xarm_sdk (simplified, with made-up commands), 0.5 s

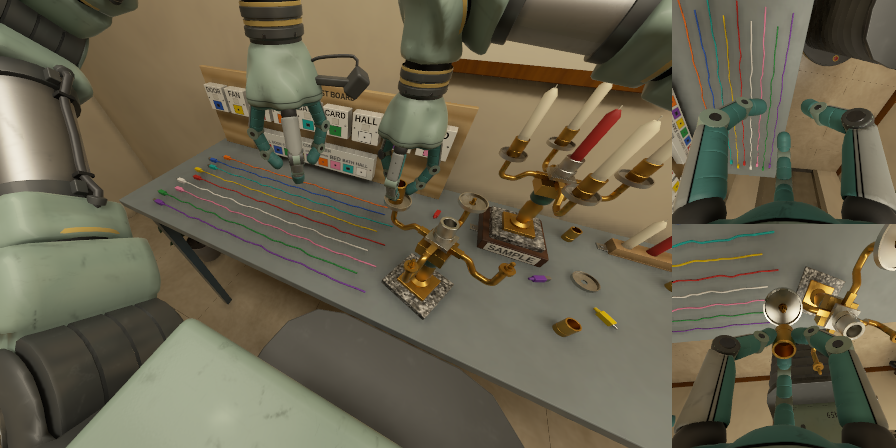R 428 76 253, -1 -2 -100, -58 -81 2, 20, tips 0 -18 146, 16 9 146, -16 10 146. L 343 226 308, 0 0 -100, -78 -63 0, 46, tips 0 31 146, 27 -16 146, -27 -16 147. Base. Camera 97 37 498, 61 30 -73, 44 -90 0
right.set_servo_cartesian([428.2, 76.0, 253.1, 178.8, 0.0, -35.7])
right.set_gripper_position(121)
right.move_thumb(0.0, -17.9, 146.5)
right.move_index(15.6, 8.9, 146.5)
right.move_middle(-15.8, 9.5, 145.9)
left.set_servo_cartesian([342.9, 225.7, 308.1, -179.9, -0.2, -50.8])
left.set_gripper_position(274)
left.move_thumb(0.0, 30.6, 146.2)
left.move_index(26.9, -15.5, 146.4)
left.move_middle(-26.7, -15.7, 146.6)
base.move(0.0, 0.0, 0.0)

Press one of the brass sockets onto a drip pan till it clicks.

right.set_servo_cartesian([449.7, 75.6, 248.6, 179.0, 0.4, -35.7])
right.set_gripper_position(32)
right.move_thumb(1.0, -0.9, 137.5)
right.move_index(-2.6, -2.6, 136.2)
right.move_middle(1.9, -1.0, 135.9)
left.set_servo_cartesian([342.6, 225.6, 308.2, -179.8, -0.2, -50.8])
left.set_gripper_position(276)
left.move_thumb(0.0, 30.8, 146.2)
left.move_index(26.8, -15.4, 146.5)
left.move_middle(-26.9, -15.9, 146.6)
base.move(0.0, -0.1, 0.0)
